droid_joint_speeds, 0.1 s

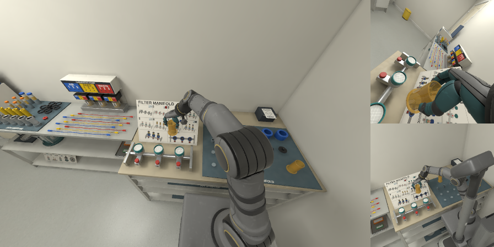R joints -39 21 -16 92 45 51 -74, 457 290 1061, 0 0 -100, 25 97 0, 40, tips 13 12 104, 18 64 105, 3 65 105. Torso joints 578. Base. Camera 19 168 1550, 68 8 -73, 11 -99 0

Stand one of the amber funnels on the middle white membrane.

[-0.16, 0.18, 0.28, -0.07, 0.00, 0.03, -0.22, 0.68, 0.000, 0.000, 0.000, 0.000, 0.000, 0.000, 0.000, 0.000, 0.000, 0.000, 0.000, 0.000, 0.00]
